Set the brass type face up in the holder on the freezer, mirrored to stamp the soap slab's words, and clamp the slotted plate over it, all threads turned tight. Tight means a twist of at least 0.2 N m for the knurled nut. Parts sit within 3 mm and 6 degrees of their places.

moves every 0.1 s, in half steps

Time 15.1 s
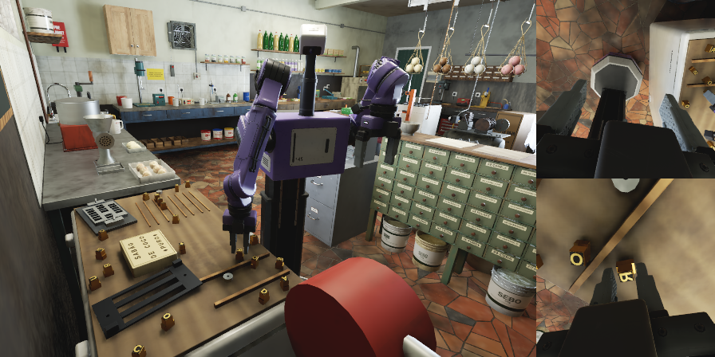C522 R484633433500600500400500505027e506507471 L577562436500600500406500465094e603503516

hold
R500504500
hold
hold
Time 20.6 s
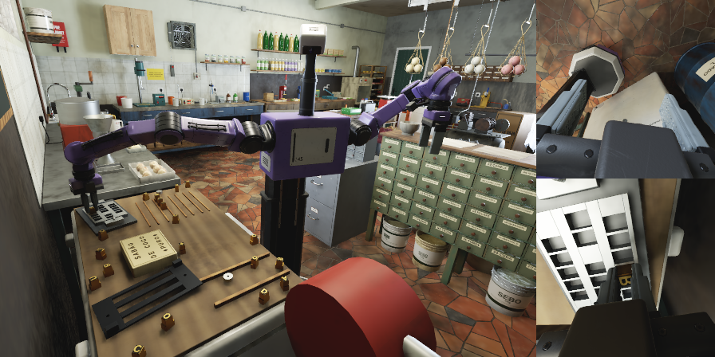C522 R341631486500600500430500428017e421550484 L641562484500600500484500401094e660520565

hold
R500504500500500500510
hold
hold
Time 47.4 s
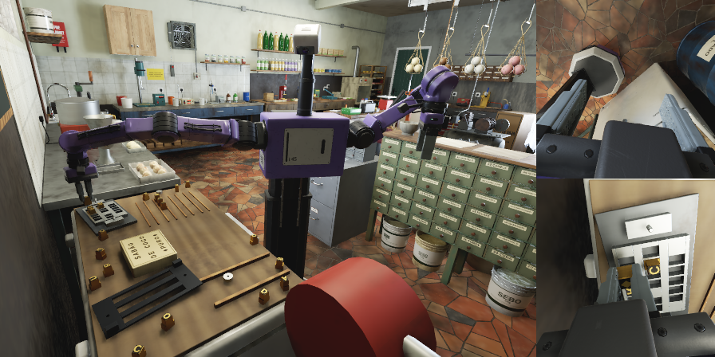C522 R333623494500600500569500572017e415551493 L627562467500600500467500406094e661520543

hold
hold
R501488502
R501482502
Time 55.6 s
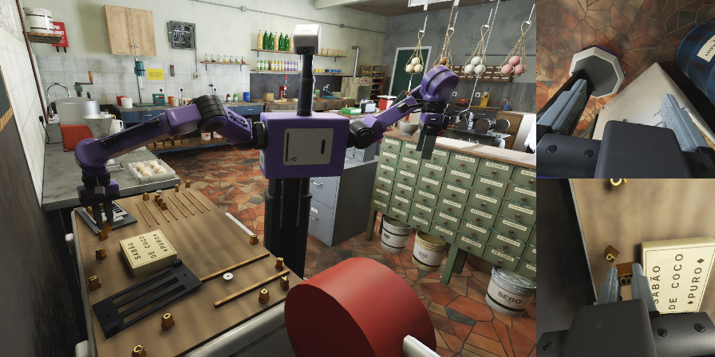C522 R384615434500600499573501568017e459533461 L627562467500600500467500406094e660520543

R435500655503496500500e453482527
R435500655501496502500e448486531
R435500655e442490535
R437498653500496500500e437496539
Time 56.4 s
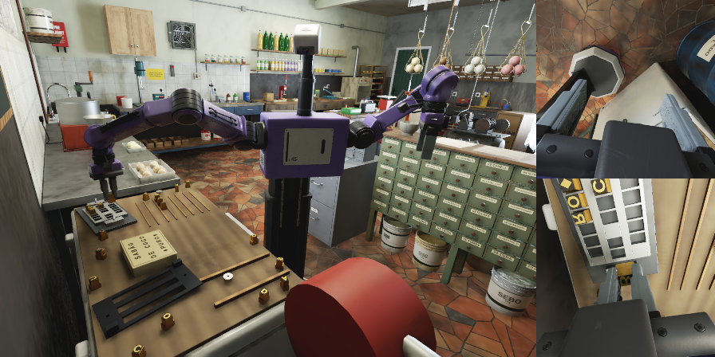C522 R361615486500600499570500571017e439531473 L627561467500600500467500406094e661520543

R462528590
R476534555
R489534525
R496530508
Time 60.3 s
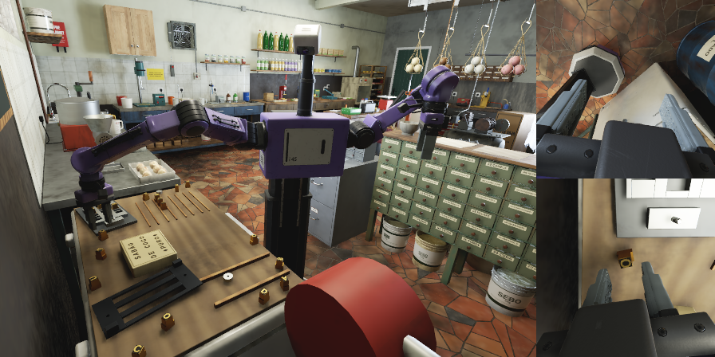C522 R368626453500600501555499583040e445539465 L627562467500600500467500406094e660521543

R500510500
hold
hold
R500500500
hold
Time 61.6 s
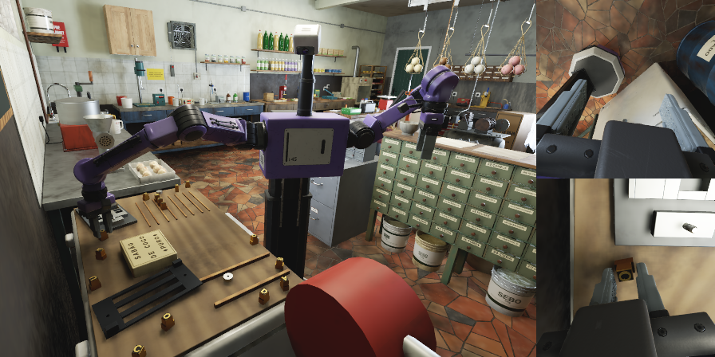C522 R369635453500600501553500585028e443542465 L627562467500600500467500406094e660521543

hold
hold
hold
R500500500500500500472
hold
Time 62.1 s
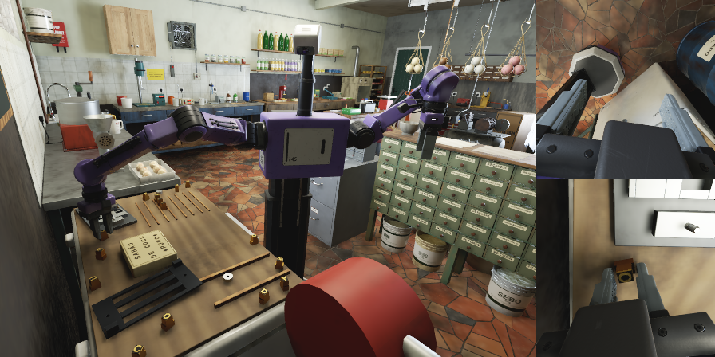C522 R369635453500600501553500585028e443542465 L627562467500600500467500406094e660521543

hold
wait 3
R500478500
R498454501e510480500
R498420504e516460505
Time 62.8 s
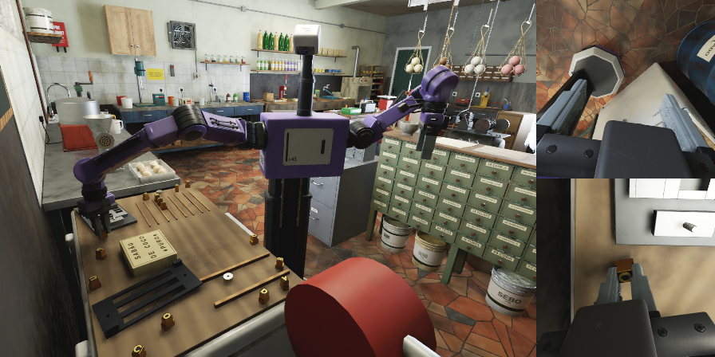C522 R369633453500600501553500585017e443541465 L627562467500600500467500406094e660520543

R497398512499502498500e515452511
R479402545500506500500
R458420581500512500500
R440452614500516500500
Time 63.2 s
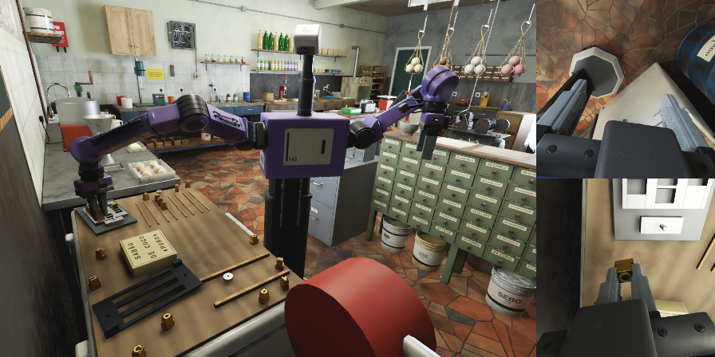C522 R366618459500600500555500583017e444534468 L628562467500600500467500406094e660520543

R429476629500520500500e440496547
R428494635500522500500e434510549
R430502634500520500500e432520550
R437512621500518500500
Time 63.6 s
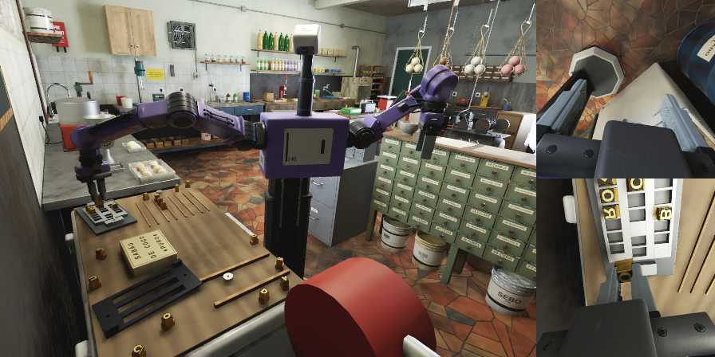C522 R354615480500600500564500576017e434534476 L627562467500600500467500406094e660521543

R447520601501514502500
R464530569
R478534541
R491534519500502500500
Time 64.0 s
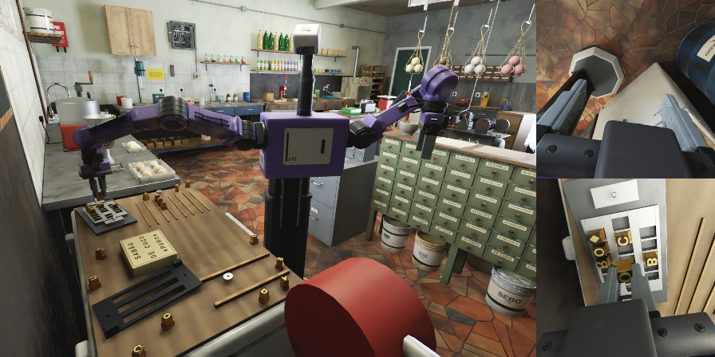C522 R347618493500600500569500572017e426538482 L627561467500600500467500406094e661520543

R496528505
R501518502
hold
hold
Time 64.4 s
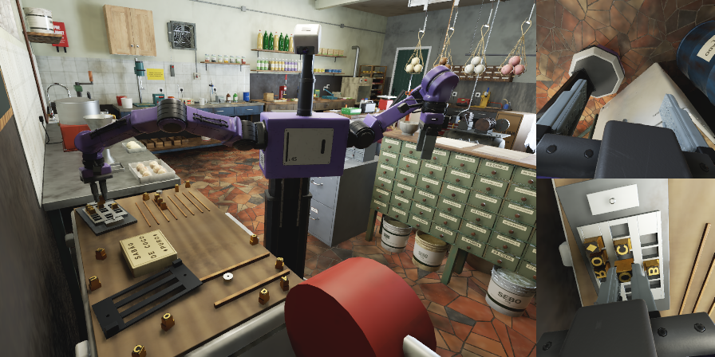C522 R347623494500600500569500572017e425540483 L627562467500600500467500406094e661520543

hold
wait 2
R499508498
R500518497501500502500
R500528497
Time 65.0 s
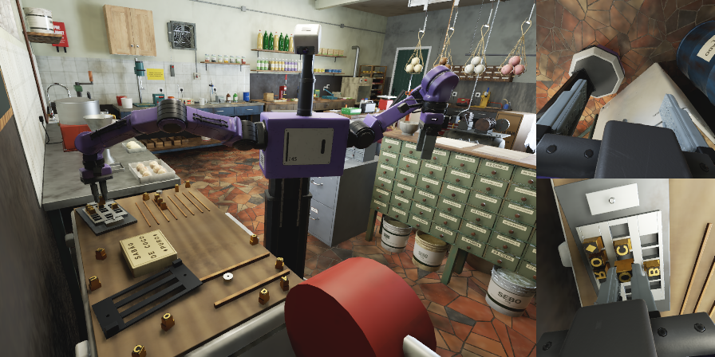C522 R347624494500600500569500572017e425540483 L628562467500600500467500406094e661520543

R500532500
R500532500
R500528500
R500524500
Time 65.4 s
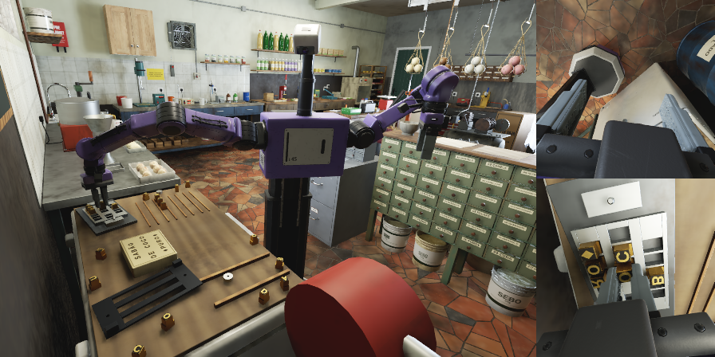C522 R347629494500600500569500572017e424542483 L627562467500600500467500406094e661520543

R500518500
R500514500
R500508500500500500510
hold
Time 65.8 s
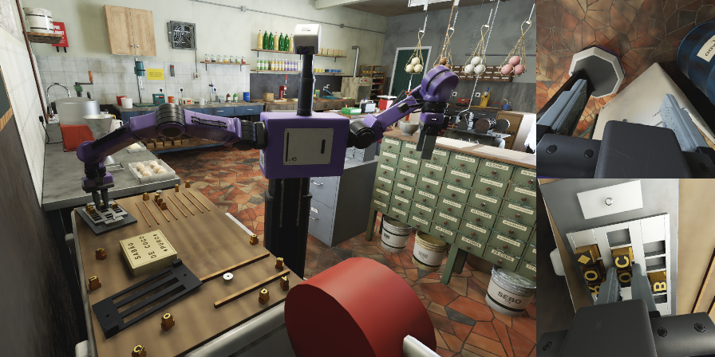C522 R347632494500600500569500572025e423543483 L627562467500600500467500406094e661520543

hold
hold
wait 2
R500476500
R502454493
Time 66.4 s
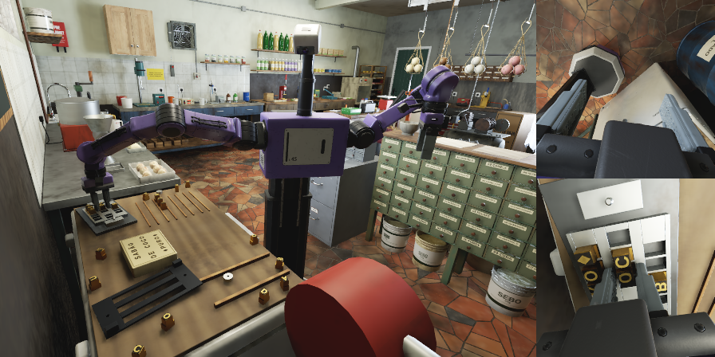C522 R347632494500600500569500572027e423543483 L627562467500600500467500406094e661520543

R518438464
R535438430e548466460
R553454389500498500500e561470445
R563474367500498500513e568480440
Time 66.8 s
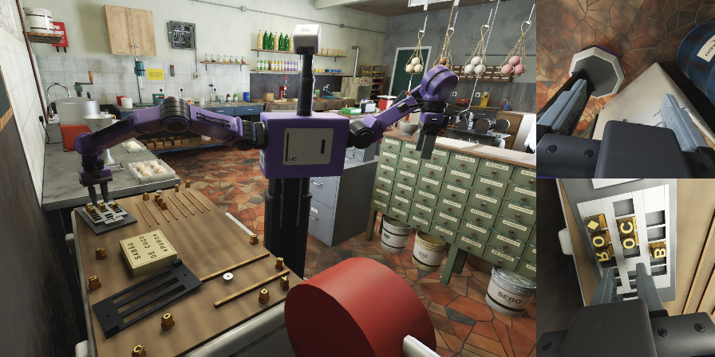C522 R351622485499600500569500572027e430538478 L627562467500600500467500406094e660520543

R570490352e567486443
R570498349e565494447
R570500349500498497500e562502452
R572500348499496498500
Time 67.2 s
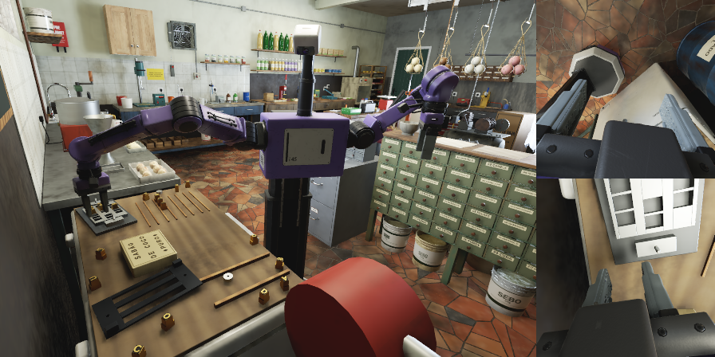C522 R362621461499600500569500573040e441536469 L627562467500600500467500406094e660520543

R572500348
R572500348
R573500349500498500500e541522468
R571500351500496500500e533530471
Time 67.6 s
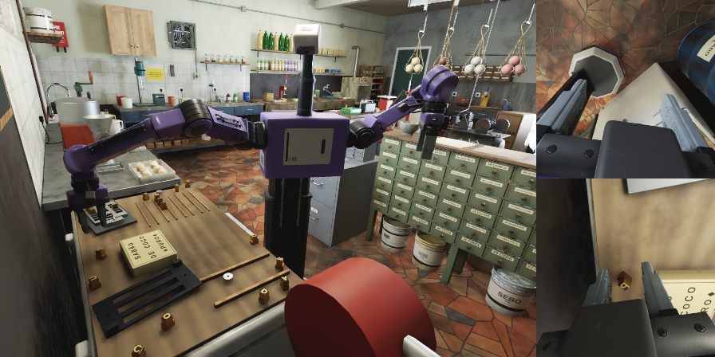C522 R374621436500600500568500574040e449538463 L628562467500600500467500406094e661520543

R572500348e527540473
R571500351e511546477
R567506359499498498500e501556484
R559514375
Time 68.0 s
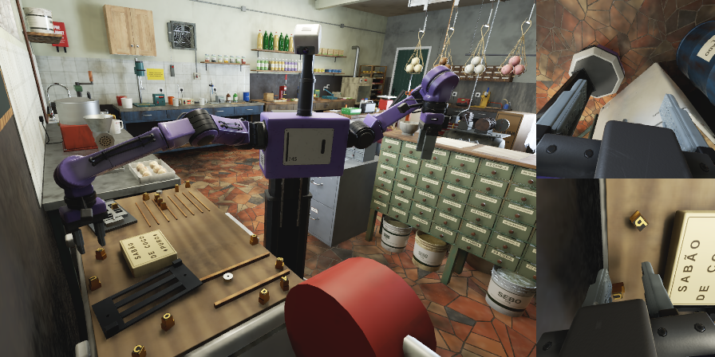C522 R386621412500600501566500575040e452545459 L628562467500600500467500406094e660520543

R544524405
R530530436
R513532468
R505530486
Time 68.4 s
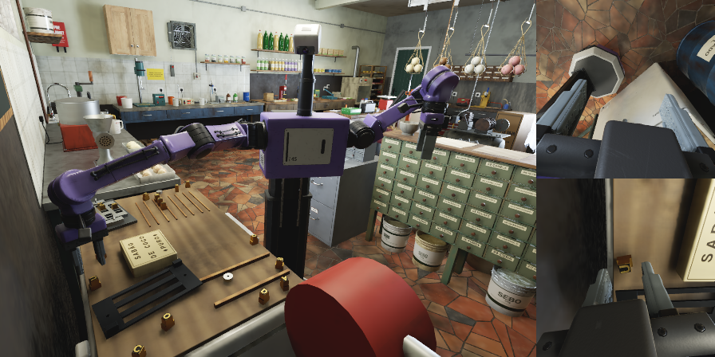C522 R392625399500600501566499575040e449555458 L627562467500600500467500406094e661520543

R500520497
hold
hold
hold
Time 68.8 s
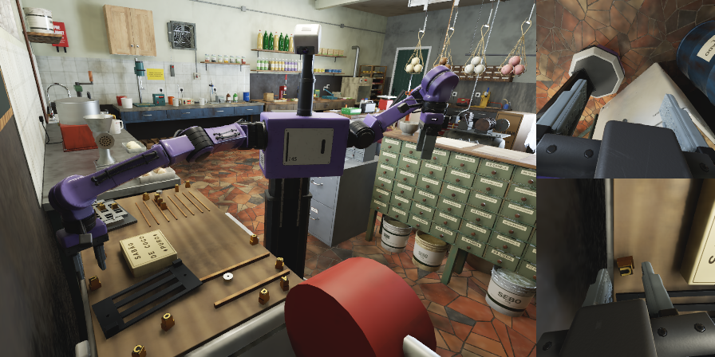C522 R392628398500600500566500575040e448557459 L628562467500600500467500406094e661520543

R499510498500500500494
R497520500500500500488
R498530501
R498534501
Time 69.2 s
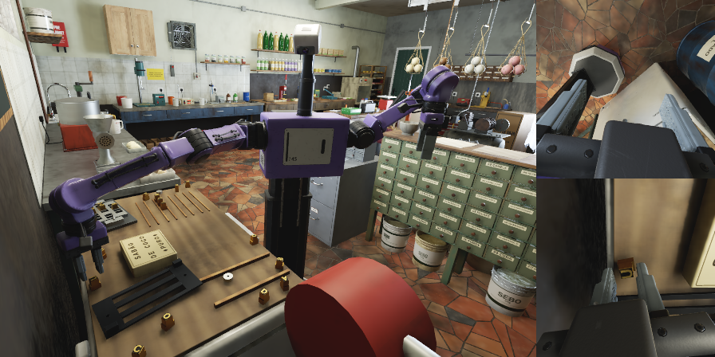C522 R392630398500600500566500575028e447559459 L628562467500600500467500406094e661520543

R500530500
R500524500
R500516500
hold
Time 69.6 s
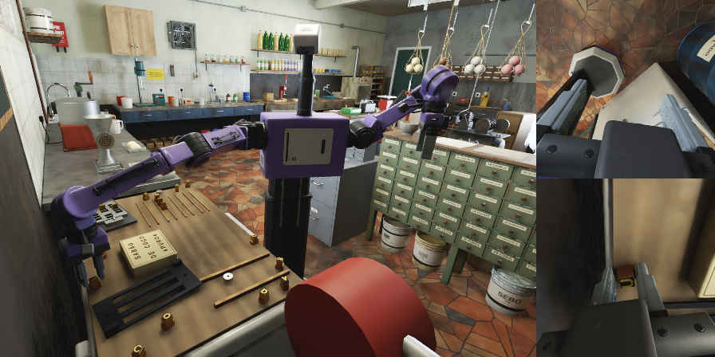C522 R392635398500600500566500575028e447562459 L628562467500600500467500406094e661520543

R500504500
hold
R500500500500498500472
R500500500
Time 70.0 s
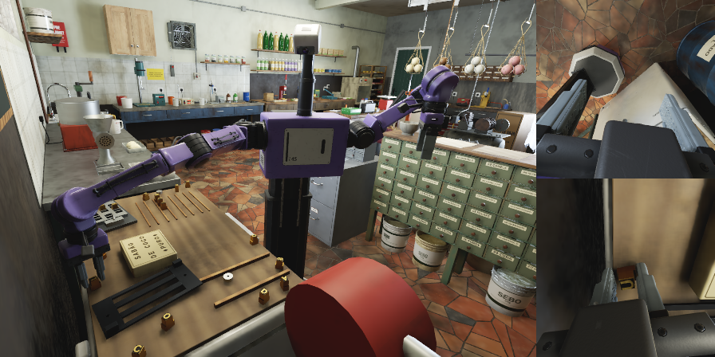C522 R392635398500600500566500575026e446562459 L628562467500600500467500406094e661520543

hold
hold
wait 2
R500476500
R500450503500498500500
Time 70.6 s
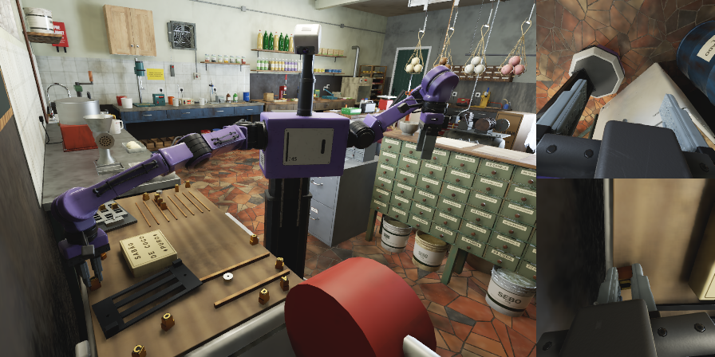C522 R392635398500600500565500576017e446562459 L628562467500600500467500406094e661520543

R493414515498484501500
R483394535500464500500e526414501
R463400572500430500500
R445424605500402500500
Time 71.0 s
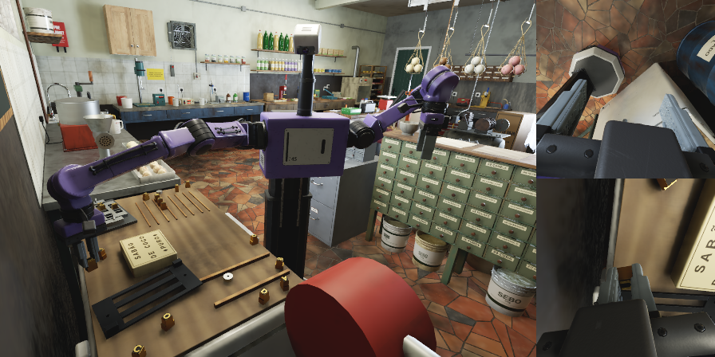C522 R389620402500600500552501585017e450549459 L628562467500600500467500406094e660520543

R432458624500382500500
R430480628503372500500e487440527
R432494624503366500500e479458528
R436498619503364500500e473466530
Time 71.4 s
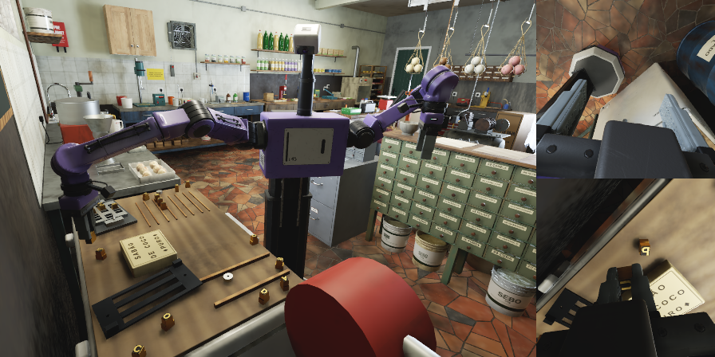C522 R378615422500600500486500599017e448538463 L627562467500600500467500406094e661520543

R440500614500364500500e466468535
R441500613500364500500e462470540
R441500613500364500500e459474542
R440500611501364502500
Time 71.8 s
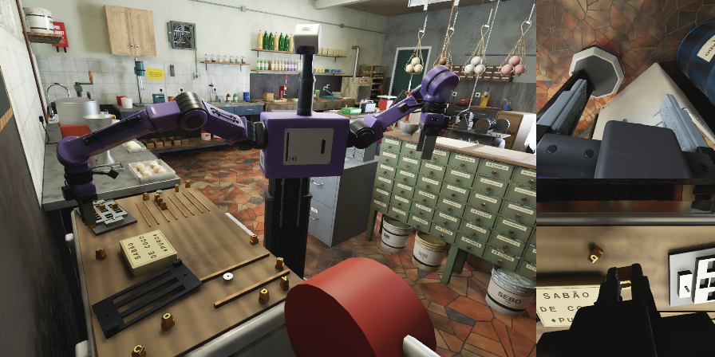C522 R368615441500600499422501562017e442533469 L628562467500600500467500406094e661520543

R440500614501364502500
R438500615501364502500
R434500623501366502500
R430502628500368500500e443498567
